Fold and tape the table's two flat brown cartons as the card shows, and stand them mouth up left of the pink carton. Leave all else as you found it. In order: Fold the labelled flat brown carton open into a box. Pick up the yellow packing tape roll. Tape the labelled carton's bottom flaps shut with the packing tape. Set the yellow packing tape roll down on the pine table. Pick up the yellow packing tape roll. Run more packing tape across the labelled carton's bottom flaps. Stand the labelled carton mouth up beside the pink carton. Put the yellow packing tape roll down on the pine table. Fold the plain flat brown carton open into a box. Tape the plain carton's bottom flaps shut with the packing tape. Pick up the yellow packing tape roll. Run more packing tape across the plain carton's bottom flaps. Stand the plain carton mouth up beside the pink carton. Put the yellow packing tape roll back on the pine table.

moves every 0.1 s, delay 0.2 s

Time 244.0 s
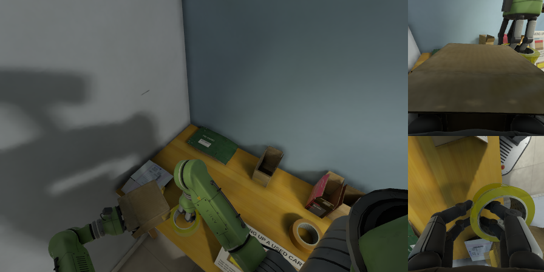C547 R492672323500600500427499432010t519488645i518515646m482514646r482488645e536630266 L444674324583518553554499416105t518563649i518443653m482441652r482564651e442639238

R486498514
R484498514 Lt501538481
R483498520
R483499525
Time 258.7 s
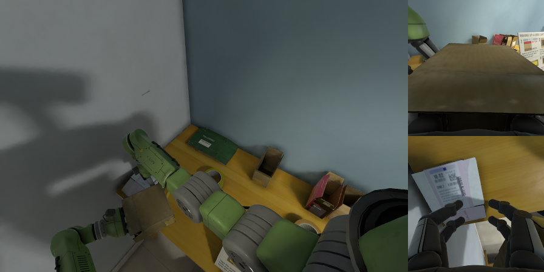C547 R445680361500600500568500427051t519466646i518533647m482535647r482467646e499608306 L449673320587518547548498412106t518566649i518443653m482441652r482564650e444636236

R521486517 Lr500546469
R507494505 Lr500545470
R501499499 Lr500544471
hold
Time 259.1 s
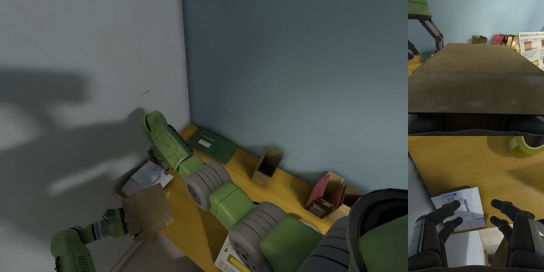C547 R456673371499600500568500427056t519464646i518536647m482536647r482465646e503606310 L449673320587518547548499412106t518566649i518443653m482442652r482565651e443636236

Lr500543472
Lr500541473
Lr500540474
R502499498 Lr500539475
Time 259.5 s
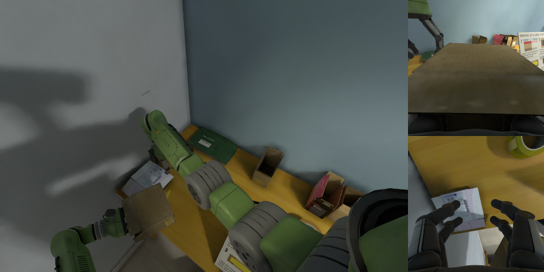C547 R456673371500600500568500427056t519464646i518536647m482536647r482465646e503606310 L449673320587518547548499412106t518566649i518443653m482442652r482565652e444636236

Lr500537476
Lr500536477
Lr500534478
Lr500532479
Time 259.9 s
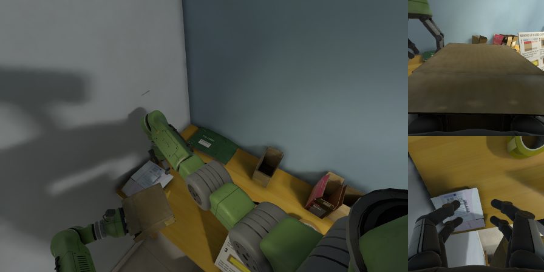C547 R456673371500600500568500427056t519464646i518536647m482536647r482465646e503606309 L449673320587518547548499412106t518565649i518443653m482441652r482564652e444636236

R510494503500504500500 L500494503496500509500r500530480
R526486508500511500500 L499484511488501523500r500531483
R539481507500521500500 L498477516483502534500r500534483
R544481499500530500500 L498475518482502537500r500537482
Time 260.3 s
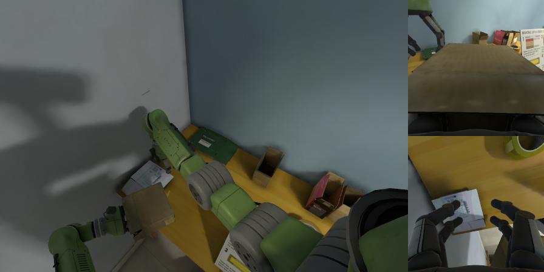C547 R461670373500600500562500422056t519464646i518536647m482536647r482465646e507607310 L449670322583535544547499412106t518565649i518443653m482441652r482561648e445634236

R545482493500536500500 L497475518482502537500r500539481
R545484488499539500500 L497476518482501537500r500541480
R544485486499539499500 L497476519482501537500r500542478
R543484486499539499500 L497477519482502537500r500543476
